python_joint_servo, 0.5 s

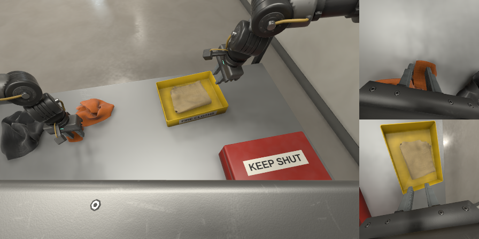R joints 104 26 -112 109 -59 -8 64, 556 -142 212, 27 17 -95, 91 26 31, 29. L joints 86 61 -122 110 -59 -15 -32, 394 437 35, -1 5 -100, -20 98 5, 31. Torso joints 796. Base. Head 0 61. Camera 115 0 674, 48 0 -87, 0 -100 0
right.servo_j([1.809, 0.462, -1.948, 1.897, -1.037, -0.134, 1.117])
right.gripper.move(0.029)
left.servo_j([1.499, 1.057, -2.130, 1.925, -1.034, -0.263, -0.551])
left.gripper.move(0.031)
torso.move(0.796)
base.move(0.000, 0.000, 0.000)
head.move(0.001, 1.065)

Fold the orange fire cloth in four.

right.servo_j([1.808, 0.462, -1.948, 1.896, -1.037, -0.133, 1.116])
left.servo_j([1.454, 1.048, -2.130, 1.882, -0.986, -0.267, -0.587])
